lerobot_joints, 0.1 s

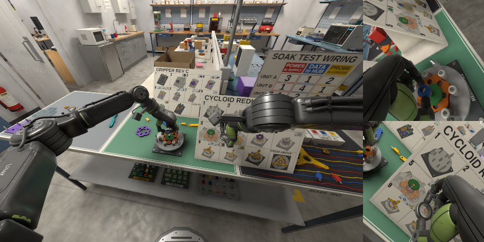R joints 121 52 -107 136 72 -76 84, 400 -158 1052, -1 0 -100, 100 4 -1, 17, tips 16 24 107, 17 68 108, 6 44 64, -10 42 57, -22 41 52. L joints 82 32 -80 81 110 -68 -49, 512 63 963, 0 -1 -100, 4 100 -1, 11, tips 17 -26 106, 18 -60 108, 6 -45 64, -10 -42 57, -22 -41 52. Torso joints 419. Base. Head 0 41. Camera 108 -1 1396, 75 0 -66, 0 -100 0
{"right_j1.pos": 121.5, "right_j2.pos": 52.3, "right_j3.pos": -107.4, "right_j4.pos": 135.8, "right_j5.pos": 72.0, "right_j6.pos": -76.4, "right_j7.pos": 84.1, "right_grip.pos": 18, "right_thumb_x.pos": 16.3, "right_thumb_y.pos": 24.2, "right_thumb_z.pos": 106.9, "right_index_x.pos": 17.4, "right_index_y.pos": 67.8, "right_index_z.pos": 107.9, "right_middle_x.pos": 6.3, "right_middle_y.pos": 44.5, "right_middle_z.pos": 64.1, "right_ring_x.pos": -10.0, "right_ring_y.pos": 42.2, "right_ring_z.pos": 57.1, "right_little_x.pos": -21.8, "right_little_y.pos": 41.3, "right_little_z.pos": 51.9, "left_j1.pos": 81.9, "left_j2.pos": 32.1, "left_j3.pos": -80.3, "left_j4.pos": 80.6, "left_j5.pos": 109.7, "left_j6.pos": -68.0, "left_j7.pos": -49.4, "left_grip.pos": 12, "left_thumb_x.pos": 16.5, "left_thumb_y.pos": -26.0, "left_thumb_z.pos": 106.4, "left_index_x.pos": 18.1, "left_index_y.pos": -59.6, "left_index_z.pos": 107.8, "left_middle_x.pos": 6.2, "left_middle_y.pos": -44.7, "left_middle_z.pos": 64.1, "left_ring_x.pos": -10.3, "left_ring_y.pos": -42.4, "left_ring_z.pos": 57.4, "left_little_x.pos": -21.8, "left_little_y.pos": -41.4, "left_little_z.pos": 51.8, "t1.pos": 419.0, "forward.pos": 0.0, "left.pos": 0.0, "turn_left.pos": 0.0, "pan.pos": 0.1, "tilt.pos": 41.3}

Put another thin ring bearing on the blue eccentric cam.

{"right_j1.pos": 121.7, "right_j2.pos": 52.3, "right_j3.pos": -107.2, "right_j4.pos": 135.8, "right_j5.pos": 72.3, "right_j6.pos": -76.5, "right_j7.pos": 84.0, "right_grip.pos": 2, "right_thumb_x.pos": 16.2, "right_thumb_y.pos": 26.3, "right_thumb_z.pos": 105.9, "right_index_x.pos": 18.1, "right_index_y.pos": 63.2, "right_index_z.pos": 106.3, "right_middle_x.pos": 6.3, "right_middle_y.pos": 44.5, "right_middle_z.pos": 64.0, "right_ring_x.pos": -10.1, "right_ring_y.pos": 42.5, "right_ring_z.pos": 57.1, "right_little_x.pos": -21.5, "right_little_y.pos": 41.3, "right_little_z.pos": 51.8, "left_j1.pos": 81.0, "left_j2.pos": 31.3, "left_j3.pos": -81.2, "left_j4.pos": 79.0, "left_j5.pos": 109.4, "left_j6.pos": -66.6, "left_j7.pos": -51.1, "left_grip.pos": 0, "left_thumb_x.pos": 16.2, "left_thumb_y.pos": -27.8, "left_thumb_z.pos": 105.1, "left_index_x.pos": 19.1, "left_index_y.pos": -54.3, "left_index_z.pos": 105.0, "left_middle_x.pos": 6.3, "left_middle_y.pos": -44.8, "left_middle_z.pos": 64.2, "left_ring_x.pos": -10.6, "left_ring_y.pos": -41.8, "left_ring_z.pos": 57.3, "left_little_x.pos": -21.2, "left_little_y.pos": -40.6, "left_little_z.pos": 52.4, "t1.pos": 418.4, "forward.pos": 0.0, "left.pos": -0.1, "turn_left.pos": 0.0, "pan.pos": 0.2, "tilt.pos": 41.3}
